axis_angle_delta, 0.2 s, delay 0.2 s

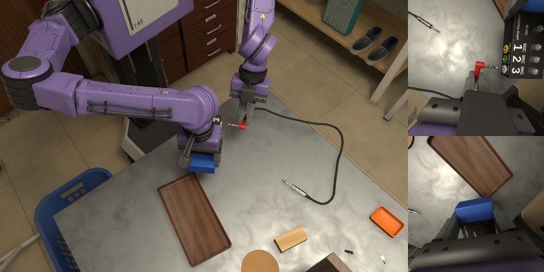R 561 -217 907, 4 -5 -100, -80 -60 0, 70. L 554 -46 898, 18 -33 -93, -87 -50 1, 10. Camera 859 -437 1631, -41 32 -86, 69 72 -6

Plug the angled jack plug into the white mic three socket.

right position: -0.7 -0.8 0.8; rotation: 0.07 0.02 -1.00 7.0; gripper: 6.1
left position: 0.0 0.0 0.0; rotation: 0.76 -0.65 -0.09 0.1; gripper: 0.0
